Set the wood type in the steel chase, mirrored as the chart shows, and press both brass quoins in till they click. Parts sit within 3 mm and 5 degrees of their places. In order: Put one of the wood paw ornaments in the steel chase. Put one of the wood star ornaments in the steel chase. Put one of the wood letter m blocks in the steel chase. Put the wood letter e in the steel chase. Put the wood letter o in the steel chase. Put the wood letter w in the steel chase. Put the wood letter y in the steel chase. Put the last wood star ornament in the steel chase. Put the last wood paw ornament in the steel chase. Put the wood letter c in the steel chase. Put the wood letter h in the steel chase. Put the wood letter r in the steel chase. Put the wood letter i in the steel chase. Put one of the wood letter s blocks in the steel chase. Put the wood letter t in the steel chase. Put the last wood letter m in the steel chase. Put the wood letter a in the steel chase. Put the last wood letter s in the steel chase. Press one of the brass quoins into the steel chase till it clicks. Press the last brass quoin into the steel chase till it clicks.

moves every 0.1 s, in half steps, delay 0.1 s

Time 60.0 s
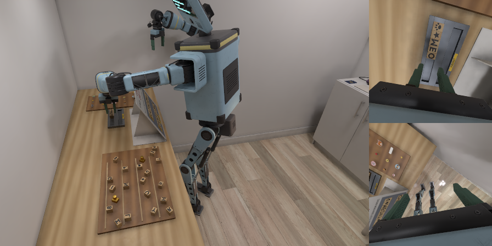C534 R455631681500600500549500587110e521605710 L388700567500600500597500523036e423623501

L542490392
L542496392
L541498394
L542500392
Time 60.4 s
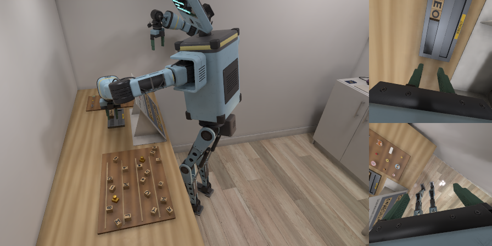C534 R455631681500600500549500587110e521605710 L397699543500600500597500523036e436621479

L543500390
L542498392
L542498392
L542498392
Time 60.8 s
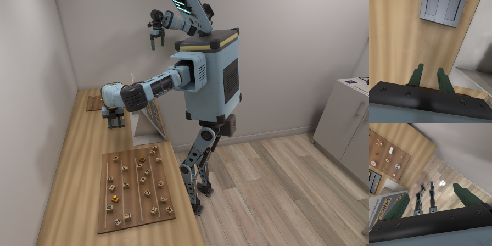C534 R455631681500600500549500587110e521605710 L407698518500600500597500523036e454618461

L544498393
L547498396e596492452
L555498399
L563498404
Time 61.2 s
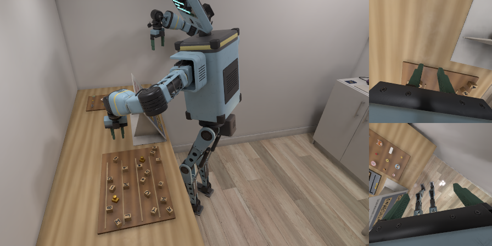C534 R455631681500600500549500587110e521605710 L416698498500600500597500523036e470616452

L570498409e605484475
L577498413e609484483
L582498417e608480491
L584498418e605478498
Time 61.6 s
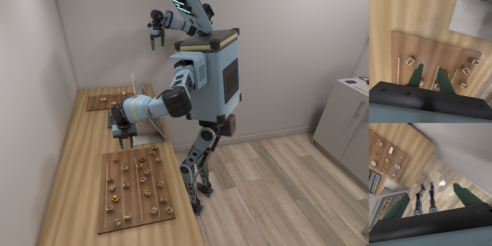C534 R455631681500600500549500587110e521605710 L434698475500600500597500523036e499611446

L584498418e602478508
L583498420e595478514
L583498420e587476519
L583498420e563448521
